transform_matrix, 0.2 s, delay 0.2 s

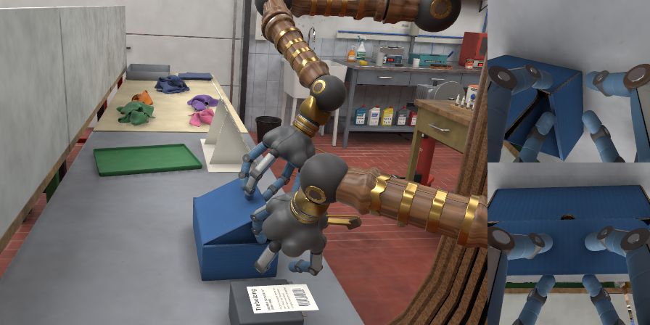R 595 27 145, 50 1 -87, 60 72 36, 64, tips 0 -42 179, 42 0 179, 0 41 178, -42 0 179. L 574 181 81, 8 -58 -81, -68 56 -47, 66, tips 0 42 179, 41 0 179, -2 -44 179, -41 0 179. Base. Camera 782 987 558, -14 -93 -33, -99 13 6
right matrix: -0.627 0.597 0.501 0.595 0.696 0.718 0.014 0.027 -0.351 0.357 -0.865 0.145; gripper: 0.064; thumb: 0.000 -0.042 0.179; index: 0.042 0.000 0.179; middle: 0.000 0.041 0.178; ring: -0.042 0.000 0.179
left matrix: -0.729 -0.680 0.077 0.574 -0.586 0.562 -0.583 0.181 0.353 -0.471 -0.808 0.081; gripper: 0.066; thumb: 0.000 0.042 0.179; index: 0.041 0.000 0.179; middle: -0.002 -0.044 0.179; ring: -0.041 0.000 0.179
base: 0.000 0.000 0.000

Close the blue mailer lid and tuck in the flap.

right matrix: -0.611 0.581 0.538 0.594 0.694 0.720 0.010 0.027 -0.381 0.379 -0.843 0.130; thumb: 0.000 -0.042 0.178; index: 0.042 0.002 0.179; middle: 0.000 0.042 0.180; ring: -0.041 -0.001 0.179
left matrix: -0.724 -0.687 0.065 0.573 -0.591 0.568 -0.573 0.182 0.356 -0.453 -0.817 0.077; gripper: 0.052; index: 0.042 0.000 0.179; middle: -0.006 -0.039 0.179; ring: -0.042 0.000 0.179
